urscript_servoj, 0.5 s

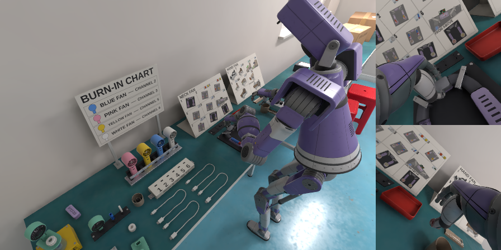R joints -6 12 9 128 13 -47 -4, 399 -257 110, 39 -7 -92, 92 7 38, 45, tips 15 16 124, 24 77 126, 6 77 126, -10 40 66. L joints 31 18 -50 106 -7 -77 53, 414 24 33, 1 -1 -100, -100 1 -1, 24, tips 14 -25 124, 23 -65 125, 6 -65 124, -10 -43 55. Torso joints 497. Base. Camera -98 878 899, 56 -51 -65, -70 -71 -5
servoj([-0.1096, 0.2099, 0.1524, 2.2400, 0.2289, -0.8134, -0.0657]) # right
rq_move(134) # right
set_thumb([0.015, 0.016, 0.124]) # right
set_index([0.024, 0.077, 0.126]) # right
set_middle([0.006, 0.077, 0.126]) # right
set_ring([-0.010, 0.040, 0.066]) # right
servoj([0.5375, 0.3111, -0.8788, 1.8548, -0.1193, -1.3525, 0.9294]) # left
rq_move(190) # left
set_thumb([0.014, -0.025, 0.124]) # left
set_index([0.023, -0.065, 0.125]) # left
set_middle([0.006, -0.065, 0.124]) # left
set_ring([-0.010, -0.043, 0.055]) # left
set_torso([0.497])
set_base([0.000, 0.000, 0.0000])

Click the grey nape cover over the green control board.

servoj([-0.1097, 0.2100, 0.1536, 2.2459, 0.2293, -0.8160, -0.0648]) # right
rq_move(133) # right
set_middle([0.006, 0.078, 0.126]) # right
servoj([0.5390, 0.3123, -0.8745, 1.8778, -0.1123, -1.3807, 0.9198]) # left
rq_move(229) # left
set_thumb([0.018, -0.062, 0.109]) # left
set_index([0.022, -0.048, 0.119]) # left
set_middle([0.005, -0.048, 0.117]) # left
